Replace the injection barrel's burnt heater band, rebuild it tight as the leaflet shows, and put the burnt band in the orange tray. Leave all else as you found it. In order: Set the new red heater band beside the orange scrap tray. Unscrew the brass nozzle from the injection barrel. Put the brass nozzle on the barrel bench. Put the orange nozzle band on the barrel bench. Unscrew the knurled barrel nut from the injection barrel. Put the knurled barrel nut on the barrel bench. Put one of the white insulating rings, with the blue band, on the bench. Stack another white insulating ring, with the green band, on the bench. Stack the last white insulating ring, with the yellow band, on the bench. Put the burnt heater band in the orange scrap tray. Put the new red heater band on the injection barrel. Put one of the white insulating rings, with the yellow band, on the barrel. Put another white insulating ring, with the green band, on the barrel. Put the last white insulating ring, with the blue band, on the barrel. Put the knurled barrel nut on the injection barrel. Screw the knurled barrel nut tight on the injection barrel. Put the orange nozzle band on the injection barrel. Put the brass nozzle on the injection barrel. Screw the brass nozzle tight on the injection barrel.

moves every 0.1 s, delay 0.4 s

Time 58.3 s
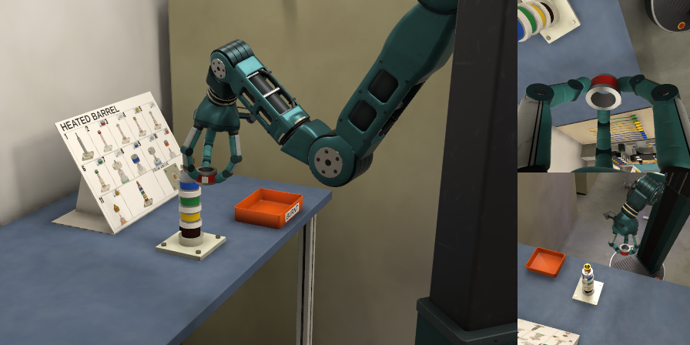C519 R476602562480598493512495401038t500473652i524514652m476514652e535579516

B500500433
B500500441
R499500499 B500500450
B500500460
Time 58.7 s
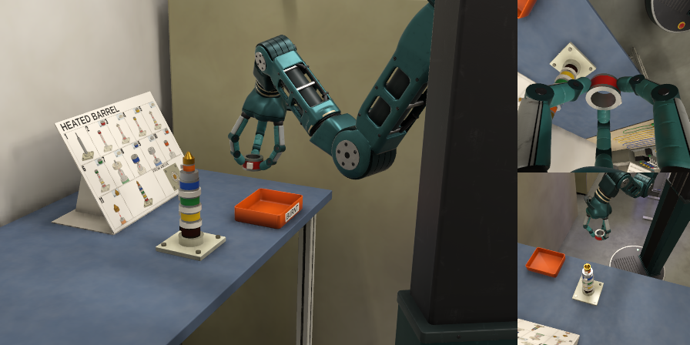C519 R500602582479598498488495401038t500473652i524514652m476514652e547579524

B500500471
B500500482
R499500500 B501500494
B509500508
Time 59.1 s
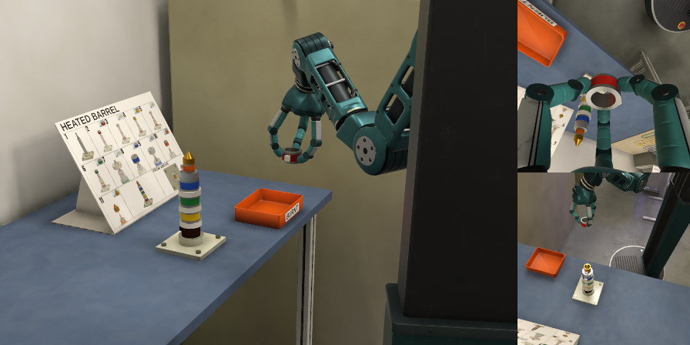C519 R520602594479598502471495404038t500473652i524514652m476514652e556579528

R499499500 B524501525
R499500502 B540501542
R499502505 B552502553
Ri486491494 B558503560
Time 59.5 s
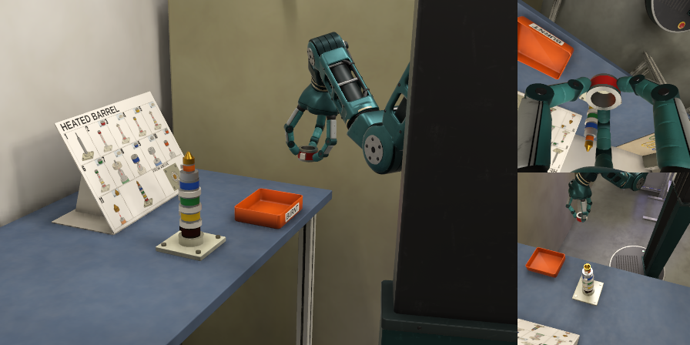C519 R527602597479598503466495406038t500473652i524514652m476514652e559579529

R499502504i486491494 B560504563
Ri486491494 B556503558
Ri487491494 B547502547
Ri487491494 B534501533
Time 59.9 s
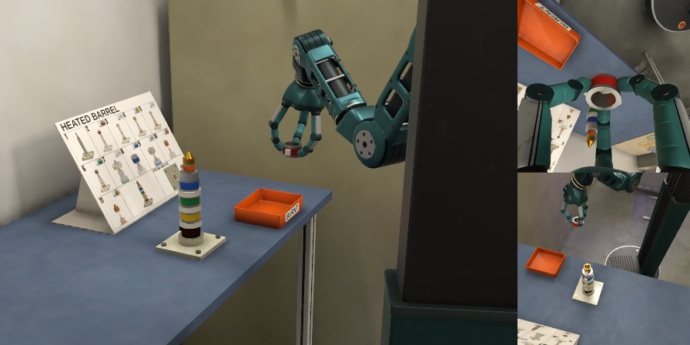C519 R516601604479598501475496403038t500473652i524514652m476514652e555579541

Ri487491494m513492495 B518501518
R503498497i486491494
R503497497i486491494
Ri487491494
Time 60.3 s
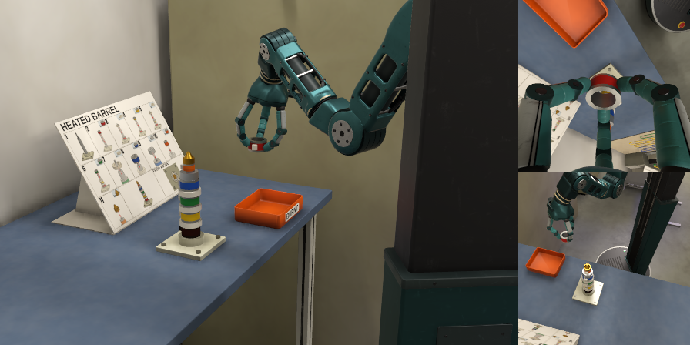C519 R497602617479598497491495400038t500473652i524514652m476514652e546579559

Ri487491494
Ri486491494
Ri486491494
Ri487491494
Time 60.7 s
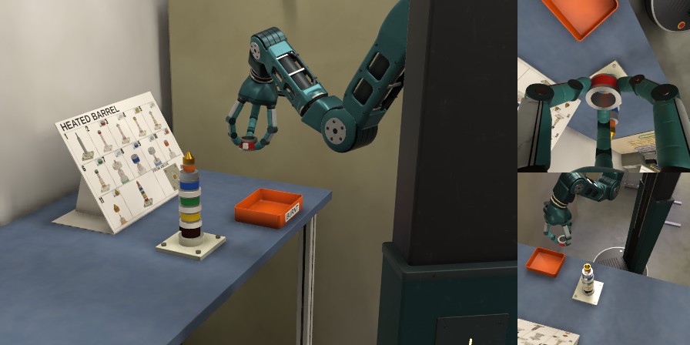C519 R494602619479598497495495400038t500473652i524514652m476514652e544579563

Ri487491494
R501499498i487491494
Ri486491494
R500503500500504500500t500510497i486490494
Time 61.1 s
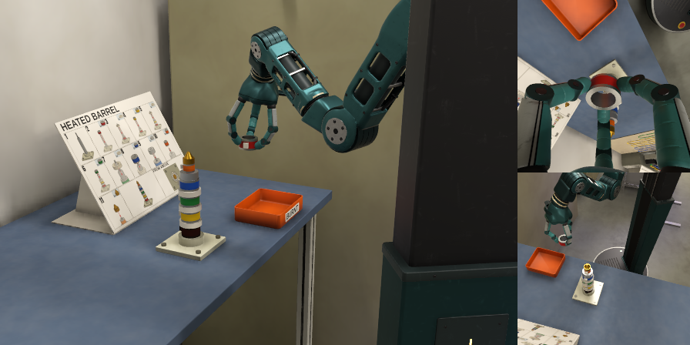C519 R494602619479598497495495400038t500473652i524514652m476514652e545579563

R502511499500516500500i487490494
R504521497500529500500i487491493
R505529495500541500500i487491493
R505533494500548500500i487491493
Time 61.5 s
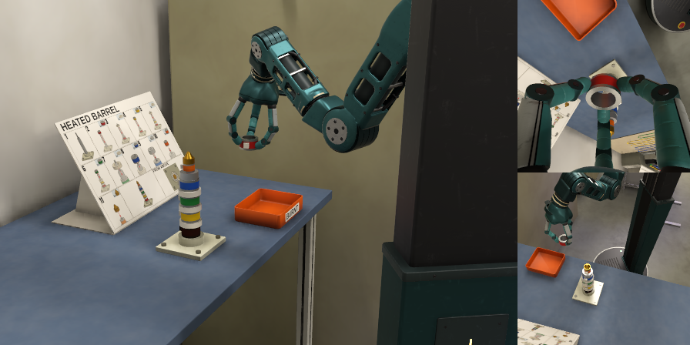C519 R494601618479598497495496400038t500473652i524514652m476514652e545579563

R505534494500551500500i487491494
R505537495500551500500i487491494
R507547496500549500500i487491494
R508557495500546500500i487491494
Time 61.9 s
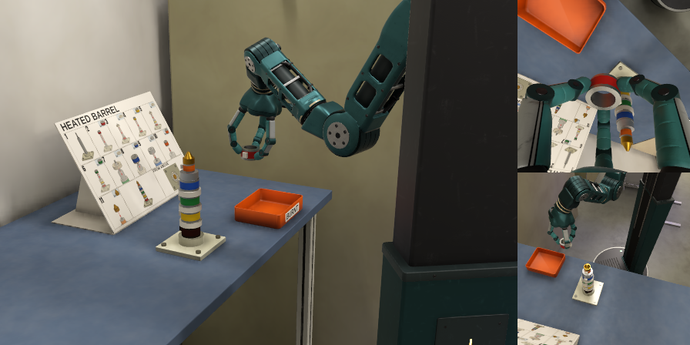C519 R495609617479598504459495409038t500473652i524514651m476514652e545581559

R509560494500543500500i487491494
R508554495500536500500i487491494
R506545496500521500500i487490494
R503535498t500511496i487490494
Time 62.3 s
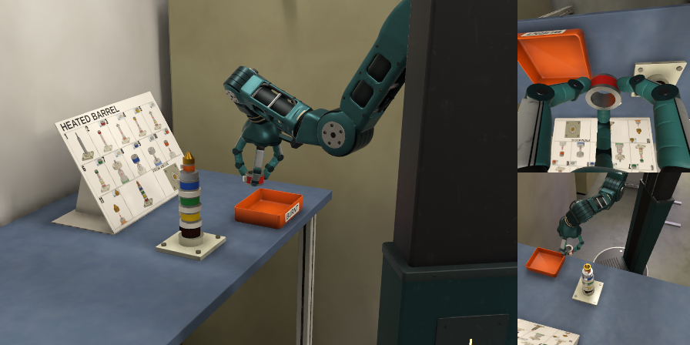C519 R498625616487598517410495457038t500473652i524514651m476514652e541580559

R501525499i487490494m513492495
R500516500i487490494m513492495
R500507500i487490494m513492495
Ri487490494m513492494
